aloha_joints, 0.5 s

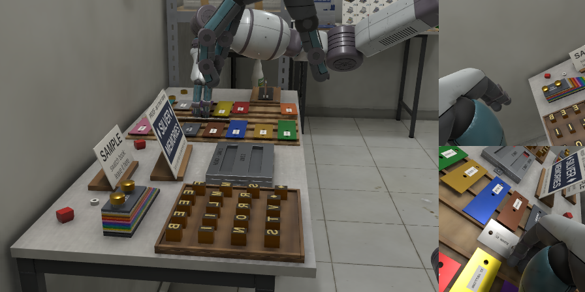R joints 76 36 -37 78 77 -91 -68, 798 -274 33, 6 -17 -98, -1 99 -17, 51, tips 21 22 153, 30 93 154, 6 94 154. L joints 61 95 -23 127 73 -71 50, 580 468 291, 0 0 -100, -98 -20 0, 119, tips 22 14 152, 30 -130 154, 6 -130 154. Torso joints 440. Base. Camera 545 1114 415, 14 -93 -34, -99 -15 0
[1.062, 1.662, -0.408, 2.215, 1.266, -1.231, 0.869, 1.00, 0.022, 0.014, 0.152, 0.030, -0.130, 0.154, 0.006, -0.130, 0.154, 1.335, 0.636, -0.649, 1.353, 1.337, -1.595, -1.180, 0.43, 0.021, 0.022, 0.153, 0.030, 0.093, 0.154, 0.006, 0.094, 0.154, 0.440, 0.000, 0.000, 0.000]

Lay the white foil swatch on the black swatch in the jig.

[1.062, 1.661, -0.408, 2.215, 1.266, -1.231, 0.869, 1.00, 0.022, 0.014, 0.152, 0.030, -0.130, 0.154, 0.006, -0.130, 0.154, 1.334, 0.633, -0.650, 1.359, 1.335, -1.594, -1.173, 0.44, 0.022, 0.023, 0.153, 0.030, 0.095, 0.155, 0.006, 0.094, 0.154, 0.440, 0.000, 0.000, 0.000]
